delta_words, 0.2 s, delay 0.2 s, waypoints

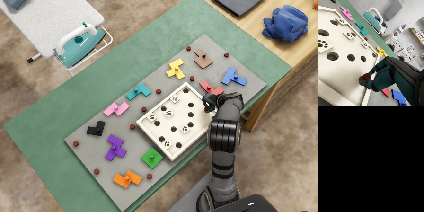R 173 1264 650, 0 100 0, -59 0 80, 8, tips 13 26 104, 13 54 105, 6 37 53. Base. Camera 1323, -3 89 46, 100 3 0

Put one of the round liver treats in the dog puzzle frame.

R right 3 down 5 near 1 tipaway 0 close 8t501510497i502489497m500500500 B500499500
